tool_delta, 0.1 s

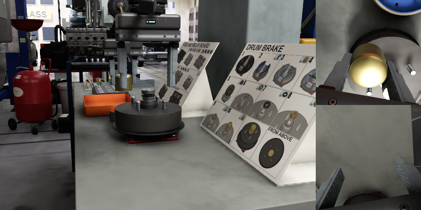R -19 77 575, 0 100 0, -96 0 -26, 80. L -102 119 910, 1 100 0, 97 -1 26, 50. Camera 274, 0 21 98, 100 0 0

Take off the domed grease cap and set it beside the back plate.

R500500500 L531466536501500500490
